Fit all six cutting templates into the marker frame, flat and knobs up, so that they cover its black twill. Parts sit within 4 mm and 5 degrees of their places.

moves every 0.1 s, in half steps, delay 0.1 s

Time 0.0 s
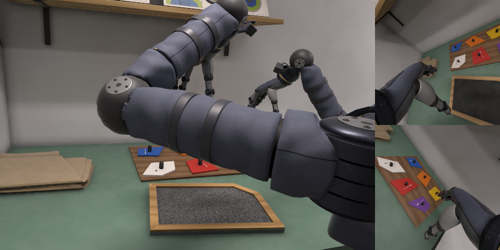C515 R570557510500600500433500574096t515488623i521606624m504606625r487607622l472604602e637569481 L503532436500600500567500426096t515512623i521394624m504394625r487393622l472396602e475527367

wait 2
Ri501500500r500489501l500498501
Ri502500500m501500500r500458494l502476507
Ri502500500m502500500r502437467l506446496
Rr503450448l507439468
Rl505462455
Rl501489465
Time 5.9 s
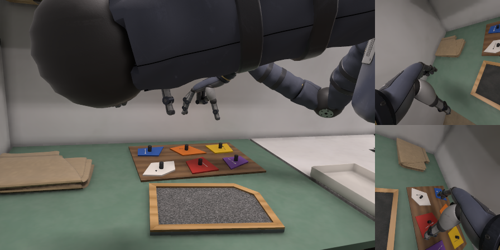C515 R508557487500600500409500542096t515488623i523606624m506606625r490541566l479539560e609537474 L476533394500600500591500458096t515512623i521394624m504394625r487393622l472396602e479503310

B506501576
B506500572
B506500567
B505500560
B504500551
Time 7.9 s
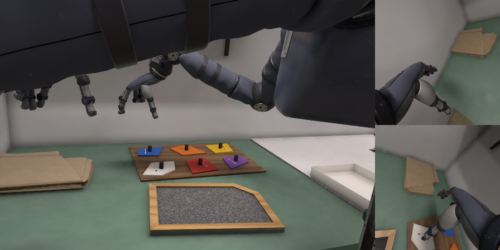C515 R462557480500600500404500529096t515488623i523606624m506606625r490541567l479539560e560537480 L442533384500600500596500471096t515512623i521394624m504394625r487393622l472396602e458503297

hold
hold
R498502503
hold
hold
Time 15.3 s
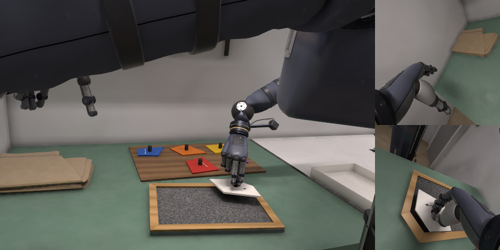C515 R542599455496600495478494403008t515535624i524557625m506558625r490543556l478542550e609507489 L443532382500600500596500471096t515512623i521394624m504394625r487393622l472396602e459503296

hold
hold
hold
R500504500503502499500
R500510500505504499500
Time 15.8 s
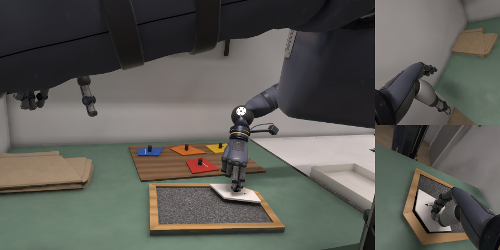C515 R542602454496600495478495403008t515535624i524557625m506558625r490543556l478542550e609509488 L443533382500600500596500471096t515512623i521394624m504394625r487393622l472396602e459503296

R500512500
R502510501
R505506503
R506502506
R504502505
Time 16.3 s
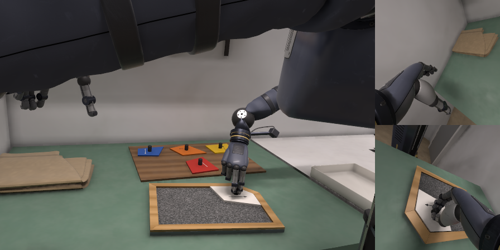C515 R543605455497600497476497403008t515535624i524557625m506558625r490543556l478542550e609511487 L443533382500600500596500471096t515512623i521394624m504394625r487393622l472396602e459503296

hold
hold
R502500501
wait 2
Rt500505498i499497499m500496498
Rt500499500i500499500m500499500
Rt500498500i500502500m500501500
Rt500497500i500503500m500503500
Ri500503500
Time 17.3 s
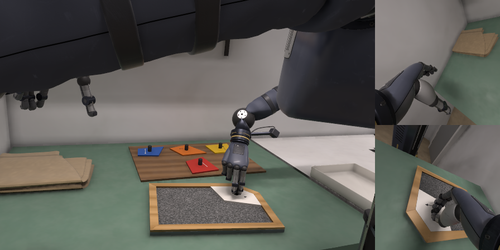C515 R543605455497600497476497403011t515533624i524559625m506559626r490543556l478542550e609510487 L443533382500600500596500471096t515512623i521394624m504394625r487393622l472396602e459503296

Rt500499500
R500500500m500501500
hold
R500488500t500493500i500507500m500509499r500499502l500499501
R497464501502502497500m500508499r500498506l501498505
R480454518503514495500i500506500m500506500r500499504l500498504
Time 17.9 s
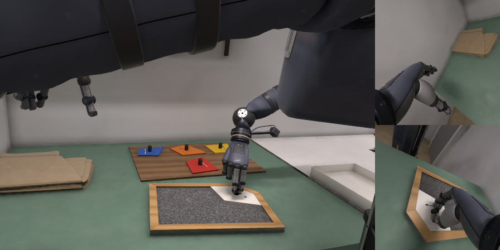C515 R543603456497600498476497403022t515528624i524565625m506566625r490542557l478541551e609510488 L443533382500600500596500471096t515512623i521394624m504394625r487393622l472396602e459503296

R452464549503532495500r500497504l501499506
R430480575502548497500r500498504l500499504e485498510
R417492588500558500500i500501500l501499504e484514504
R414498593500562500500l500500502
R414500593500562500500r500500502
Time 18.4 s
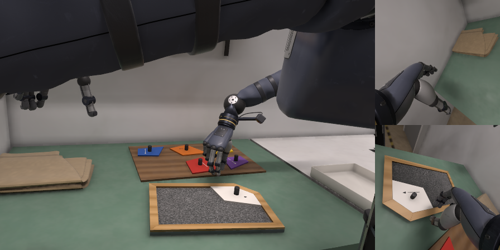C515 R527597472500600499441500419030t515525624i524569625m506570625r490539564l479539559e606506491 L443533382500600500596500471096t515512623i521394624m504394625r487393622l472396602e459503296

R414500593502560501500
R414500593502560501500r500501501
R412500592502562501500r500501501
R412500592502562501500
R414500593502562501500
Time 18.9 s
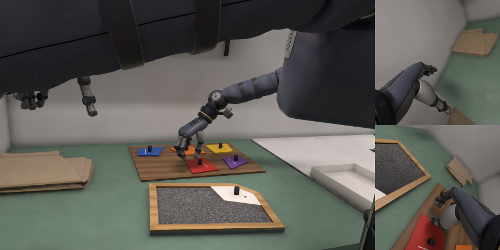C515 R504597498500600499407500464030t515524624i524569625m506570625r490540566l478539559e596515492 L443532382500600500596500471096t515512623i521394624m504394625r487393622l472396602e459503296

R414500593502562501500
R414500590502562501500
R412500592503562499500
R416502590503560499500
R421504586503556499500
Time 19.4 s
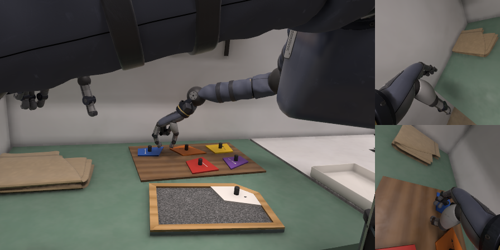C515 R481596523500600499402501521030t515524624i524569625m506570625r490540566l478539559e577525490 L443532382500600500596500471096t515512623i521394624m504394625r487393622l472396602e459503296

R431506573503548499500
R447506554503538499500
R467506532504524500500
R486504512
hold
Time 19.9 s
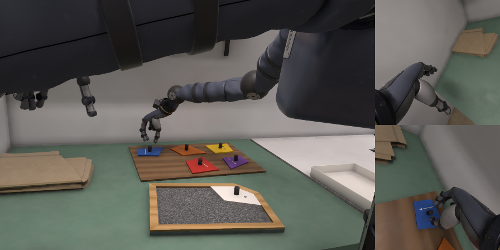C515 R467598538500600499415500553030t515524624i524569625m506570625r490540566l478539559e554529486 L442533382500600500596500471096t515512623i521394624m504394625r487393622l472396602e459503296

hold
R502500501500500500500
R500500500
R500500500
R499506497
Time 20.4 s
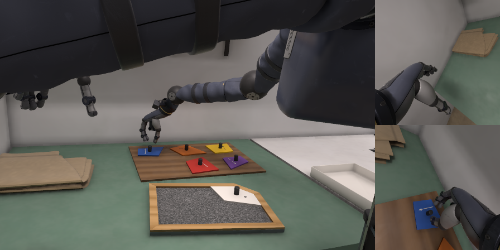C515 R466598538500600500415500553030t515524624i524569625m506570625r490540566l478539559e553530486 L443533382500600500596500471096t515512623i521394624m504394625r487393622l472396602e459503296

R499518497
R499528497t500501500i500499500m500499500
R498534499t501506499i499497499m500497499r500500499l500500499
R500532500t500501500i500499500m500499500r499500500l501500500
R500522500t500505499i500497499m500497499r500500499l501500499
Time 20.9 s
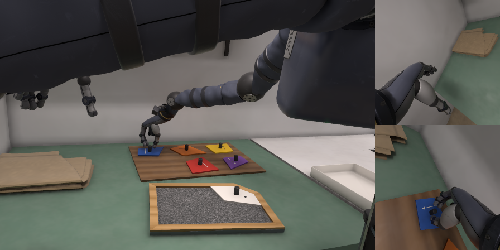C515 R466604538500600500415500553026t515527624i524568625m506568625r490540566l478539559e551531484 L443533382500600500596500471096t515512623i521394624m504394625r487393622l472396602e459503296

R501512498t500499500i500501500m500499500r500500501l500500501
R500504500t500505499i500498500m500497499r500500499l500500499
Rt500499501i500501501m500500501r500500501l500500501
R500500500t500504500i500498500m500498500r500500499l500500499
Rt500503501i500495500m500496500r500500501l500500501
Rt500503501i500490500m500495500
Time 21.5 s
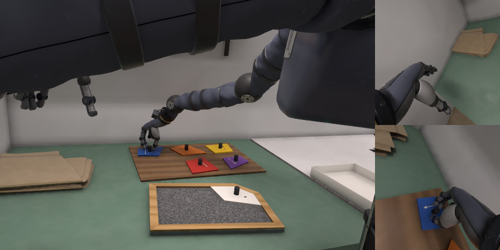C515 R466607538500600500415500553022t515530624i524567625m506566625r490540566l479539559e549532483 L443533382500600500596500471096t515512623i521394624m504394625r487393622l472396602e459503296

Rt500502500i500496500m500496500
Rt500504500i500495500m500496500
Rt500502500i500499500m500499500
Rt500506498i499497499m500498499r500500498l501500499
Rt501511496i499495498m500496498r500500497l501500497
Rt501512496i499494498
R500498500i499494498m499495498r500500497l501500497
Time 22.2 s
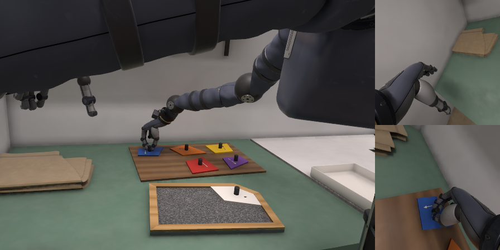C515 R466607538500600500415500553009t515535624i524559625m506560625r490540565l479539558e549532483 L443533382500600500596500471096t515512623i521394624m504394625r487393622l472396602e459503296

R500494500r500500497
R500484500i499494498r500500497l500500498
R500470500m500495498r500500497l500500498
R500458500
R501454498r500501497l500501498
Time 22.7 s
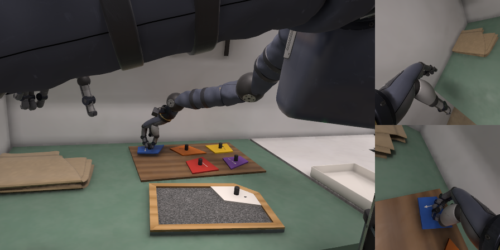C515 R466603538500600500415500553008t515536624i524558625m506559625r490540560l479540555e551531484 L443533382500600500596500471096t515512623i521394624m504394625r487393622l472396602e459503296

R500458500
R500468500
R500482500r499501498l500501498
hold
hold
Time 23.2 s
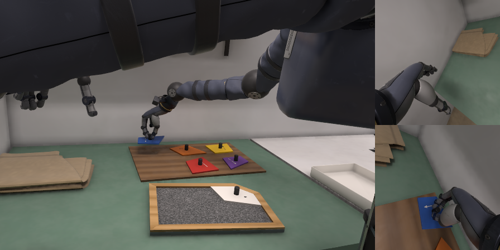C515 R466594538500600500415500553008t515536624i524558625m506559625r490541557l479541552e555529487 L443533382500600500596500471096t515512623i521394624m504394625r487393622l472396602e459503296

R512498484501494498500r500502499
R528498465501486498500
R544498445502476501500
R555498431502470501500
R566500416503464499500
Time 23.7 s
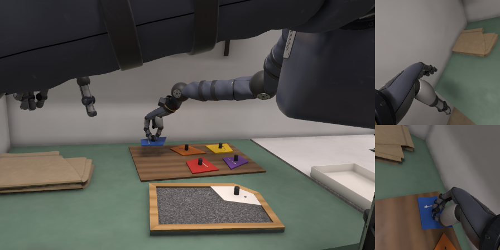C515 R472594531500600501410500544008t515536624i524558625m506559625r490543556l478541551e565529488 L442533382500600500596500471096t515512623i521394624m504394625r487393622l472396602e459503296

R573500404501460498500e596458518
R578500397500456500500e590442521
R579500395500456500500
R581500395502456501500
R580500397502456501500
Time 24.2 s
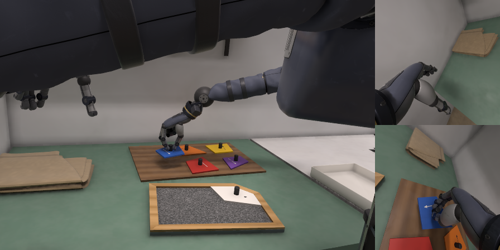C515 R491594506500600504400499509008t515536624i524558625m506559625r490543556l478541551e589517492 L443533382500600500596500471096t515512623i521394624m504394625r487393622l472396602e459503296

R580500397500456500500
R580500397500456500500
R580500397500456500500
R580500397502456501500
R580500397502456501500
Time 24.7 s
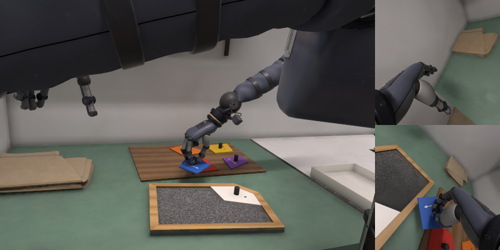C515 R513594478497600505405499469008t515536624i524558625m506559625r490543556l478541551e598498497 L443533382500600500596500471096t515512623i521394624m504394625r487393622l472396602e459503296

R580498397502456501500
R580498397502456501500
R580500397500456500500
R578500400499458502500
R574502407499460502500
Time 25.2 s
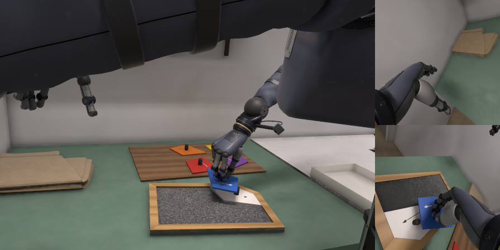C515 R534594450494600505425499433008t515536624i524558625m506559625r490543556l478541551e602492497 L443532382500600500596500471096t515512623i521394624m504394625r487393622l472396602e459503296

R564512420499466502500
R549522438500472500500
R529530464500482500500
R512532484
R505520496
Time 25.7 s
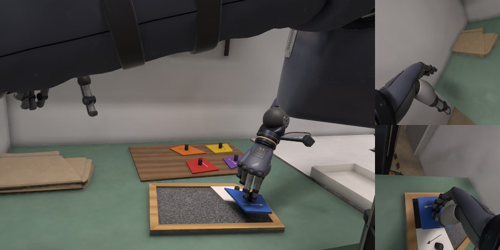C515 R549598431491599503447498415008t515536624i524558625m506559625r490543556l478541551e605498494 L443532382500600500596500471096t515512623i521394624m504394625r487393622l472396602e459503296

R500506500
hold
hold
R500506500
R500512500501500503500
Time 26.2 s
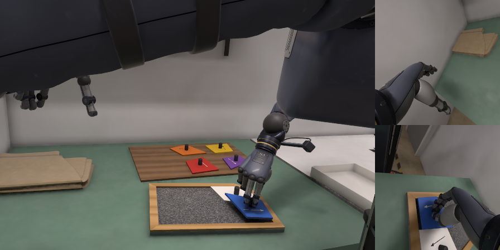C515 R549601431491600503448498415008t515536624i524558625m506559625r490543556l478541551e605500493 L443532382500600500596500471096t515512623i521394624m504394625r487393622l472396602e459503296

R502512501
R502508501
R504504498
R506502494
R503504495498500496500
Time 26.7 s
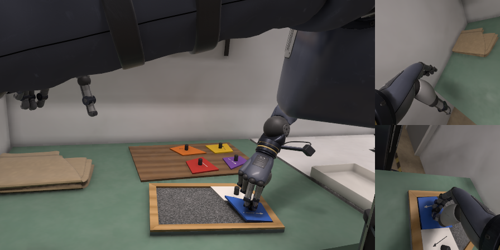C515 R550604431490599503448497415008t515536624i524558625m506559625r490543556l478541551e606502492 L443532382500600500596500471096t515512623i521394624m504394625r487393622l472396602e459503296

R498506499497500493500
R497506501495500492500
R497506501495500492500
R499506502495500492500
R500506500497500493500
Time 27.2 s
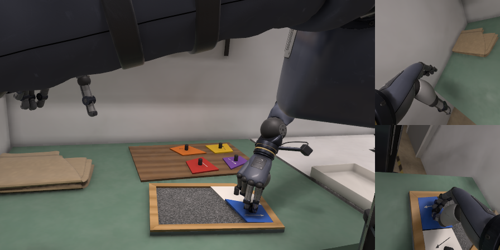C515 R550605430495600500447497415008t515536624i524557625m506559625r490543556l478541551e602503494 L443533382500600500596500471096t515512623i521394624m504394625r487393622l472396602e459503296

R500502500498500496500
hold
hold
R500502500t501508498i499496499m500496499
Rt500503500i500499500m500499500
Rt500499500i500501500m500501500
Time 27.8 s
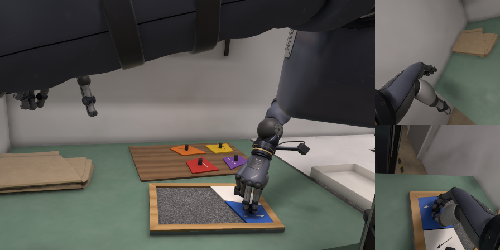C515 R550606430498600498447497415009t515535624i524557625m506559625r490543556l478541551e599503495 L443532382500600500596500471096t515512623i521394624m504394625r487393622l472396602e459503296

Rt500498500i500502500m500502500
Ri500502500m500502500
hold
R500496500t500497500i500503500m500503500
R499476502501500498500t500492500i500509500m500508500r500499502l501498502
R496456507502500497500m500507500r500498506l500498505
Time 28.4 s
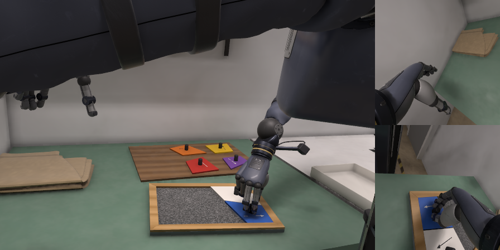C515 R550605431498600498447498415015t515532624i524561625m506563625r490543556l478541551e599503495 L443533382500600500596500471096t515512623i521394624m504394625r487393622l472396602e459503296

R486458531t500494500r500499505l500499504
R477472558501502498500r500499503l500500503
R471484571501504498500i500501500r500498504
R473492565501504498500l500500502
R477498558
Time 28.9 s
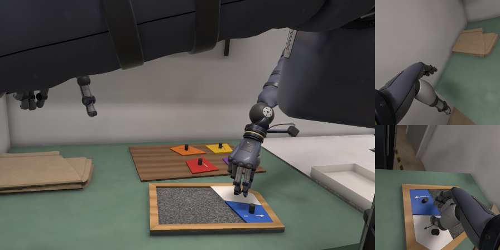C515 R545597443500600500446500416029t515525624i524569625m506569625r490540563l478540556e593490501 L443533382500600500596500471096t515512623i521394624m504394625r487393622l472396602e459503296

R480500553500502500500r500500502
R478498557500504500500r500501501l501500502
R469500579500504500500r500501501
R459500604500506500500r500501501
R451500617499506502500
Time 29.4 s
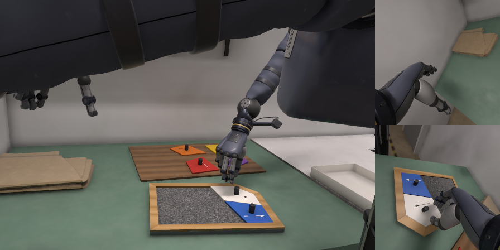C515 R538597462501600500443500418030t515525624i524569625m506569625r490540566l479540559e591485502 L443532382500600500596500471096t515512623i521394624m504394625r487393622l472396602e459503296

R450500619500506500500
R451500617500506500500e506538494
R453500618502506501500e506556490
R459502613500506500500e494564490
R457502607502506501500e480566490
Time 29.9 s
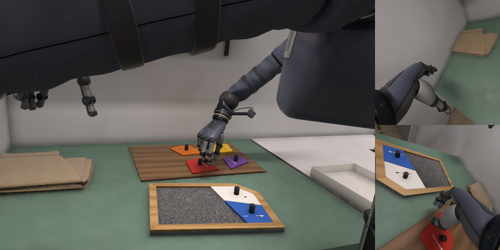C515 R524597494500600500439499421030t515525624i524569625m506569625r490540566l479540559e591493501 L443532382500600500596500471096t515512623i521394624m504394625r487393622l472396602e459503296

R466506584503504499500
R476508560
R486504531501502498500
R496502511
hold
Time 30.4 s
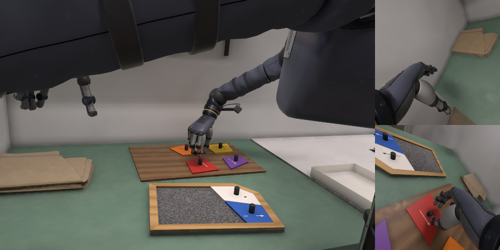C515 R517598511500600499436500423030t515525624i524569625m506569625r490540566l479540559e586506499 L443533382500600500596500471096t515512623i521394624m504394625r487393622l472396602e459503296

hold
R498510499502500501500
R498522499t500502500i500498500m501498500
R498530499t501504500i499499500m500499500r500500499
R500532500t500502500i500498500m500498500r499500500
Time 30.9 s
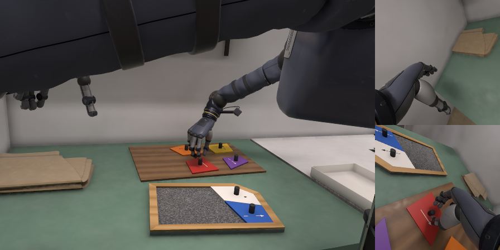C515 R517601511500600500436500423028t515525624i524568625m506568625r490540566l479540559e585508498 L443533382500600500596500471096t515512623i521394624m504394625r487393622l472396602e459503296

R500526500t500503500i500499500r500500499
R500518500t500499500r500500501
Rt500503500i500499500m500499500r500500499
Rt500499500r500500501
hold
